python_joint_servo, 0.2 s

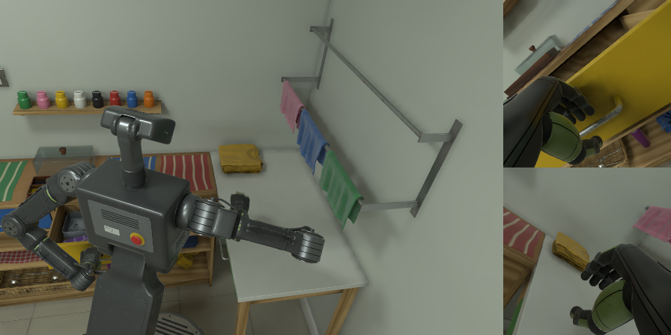R joints 46 76 -91 137 -37 -46 102, 399 -195 312, 54 20 -82, 77 28 58, 39, tips 15 20 124, 21 74 125, 4 74 125, -13 75 121, -27 76 109. L joints -20 48 -82 105 -68 -100 134, 107 283 82, 40 22 -89, -78 -42 -46, 30, tips 15 -24 124, 21 -69 126, 4 -70 125, -13 -70 122, -28 -72 109. Torso joints 470. Base. Camera -683 -506 1383, 78 18 -60, 30 -95 10
right.servo_j([0.798, 1.330, -1.596, 2.385, -0.641, -0.794, 1.779])
right.gripper.move(0.039)
right.move_thumb(0.015, 0.020, 0.124)
right.move_index(0.021, 0.074, 0.125)
right.move_middle(0.004, 0.074, 0.125)
right.move_ring(-0.013, 0.075, 0.121)
right.move_little(-0.027, 0.076, 0.109)
left.servo_j([-0.357, 0.844, -1.435, 1.840, -1.184, -1.745, 2.340])
left.gripper.move(0.030)
left.move_thumb(0.015, -0.024, 0.124)
left.move_index(0.021, -0.069, 0.126)
left.move_middle(0.004, -0.070, 0.125)
left.move_ring(-0.013, -0.070, 0.122)
left.move_little(-0.028, -0.072, 0.109)
torso.move(0.470)
base.move(0.000, 0.000, 0.000)

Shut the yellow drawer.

right.move_ring(-0.012, 0.075, 0.121)
left.servo_j([-0.346, 0.836, -1.426, 1.809, -1.171, -1.723, 2.355])
left.move_thumb(0.015, -0.025, 0.124)
left.move_middle(0.004, -0.069, 0.125)
left.move_ring(-0.013, -0.069, 0.122)
left.move_little(-0.027, -0.071, 0.109)
